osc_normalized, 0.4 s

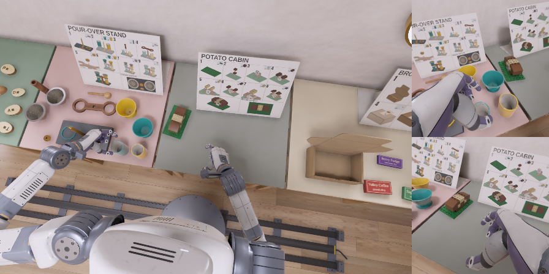R 374 -43 921, 0 47 -88, 100 3 2, 55, tips 15 -1 124, 15 94 125, 6 44 74, -10 40 66, -21 39 60. L 368 354 952, 0 -50 -87, -100 0 0, 40, tips 15 -9 124, 15 -84 126, 6 -44 74, -10 -40 66, -21 -40 59. Base. Camera 198 -68 1904, 26 4 -96, 15 -99 0

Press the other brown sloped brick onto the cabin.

[-0.028, -0.026, 0.004, 0.022, 0.015, -0.051, -0.14, 0.000, 0.000, 0.000, 0.000, 0.000, 0.000, 0.000, 0.000, 0.000, 0.000, 0.000, 0.000, 0.000, 0.000, 0.000, 0.000, 0.000, 0.000, 0.000, 0.000, 0.000, 0.18, 0.000, 0.000, 0.000, 0.000, 0.000, 0.000, 0.000, 0.000, 0.000, 0.000, 0.000, 0.000, 0.000, 0.000, 0.000, 0.000, 0.000, 0.000]
